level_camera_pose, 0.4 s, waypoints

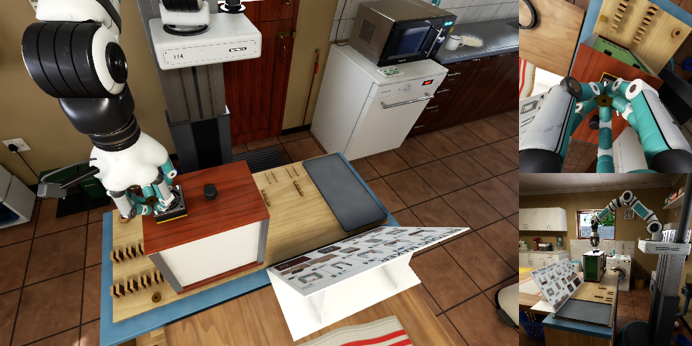R -181 382 254, 0 100 0, 17 0 99, 18, tips 0 -17 146, 14 -5 146, 10 12 147, -10 14 147, -17 -6 147. Base. Camera 757, 3 76 65, 100 -4 0
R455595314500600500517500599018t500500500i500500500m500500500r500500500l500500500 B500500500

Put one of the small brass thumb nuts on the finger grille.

R454596314500600500517500598004t500505498i494504497m493491494r506491495l512504493
